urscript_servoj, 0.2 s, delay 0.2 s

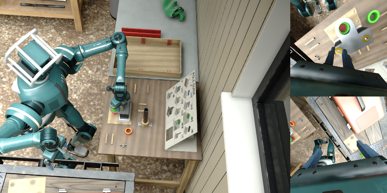R joints -5 127 33 102 -47 103 -150, 341 -337 411, 0 0 -100, 0 -100 0, 110. L joints 105 42 -107 112 -82 80 42, 415 157 144, -1 0 -100, 43 90 -1, 24. Torso joints 390. Base. Camera 895 -753 1871, -18 51 -84, 92 39 4
servoj([-0.0922, 2.2127, 0.5826, 1.7827, -0.8265, 1.8006, -2.6133]) # right
rq_move(0) # right
servoj([1.8332, 0.7364, -1.8642, 1.9567, -1.4250, 1.3918, 0.7364]) # left
rq_move(200) # left
set_torso([0.390])
set_base([0.000, 0.000, 0.0000])

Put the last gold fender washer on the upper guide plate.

servoj([1.8340, 0.7510, -1.8655, 1.9621, -1.4270, 1.3933, 0.7365]) # left
rq_move(228) # left
